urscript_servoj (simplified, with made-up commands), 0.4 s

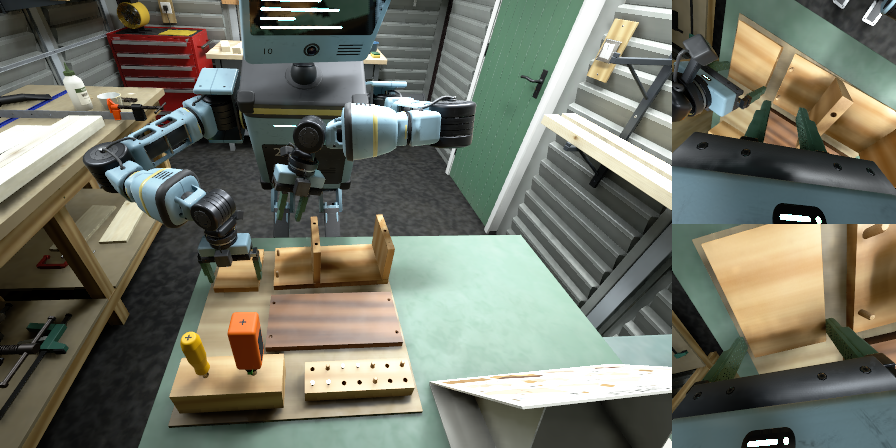R joints 106 43 -86 109 -99 85 -115, 481 -178 840, 1 7 -100, 0 100 7, 110. L joints 134 17 -95 115 -87 69 -67, 411 -38 979, 15 -26 -95, -23 93 -29, 36. Torso joints 387. Base. Camera 1045 13 1461, -78 8 -63, 7 100 4
right: servoj([1.8426, 0.7559, -1.5018, 1.8962, -1.7275, 1.4766, -2.0044])
right: rq_move(0)
left: servoj([2.3473, 0.3051, -1.6621, 2.0014, -1.5114, 1.2104, -1.1728])
left: rq_move(171)
set_torso([0.387])
set_base([0.000, 0.000, 0.0000])

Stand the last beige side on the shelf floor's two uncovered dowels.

right: servoj([1.8442, 0.7282, -1.5173, 1.8871, -1.7511, 1.4938, -1.9833])
set_base([0.000, 0.000, -0.0001])
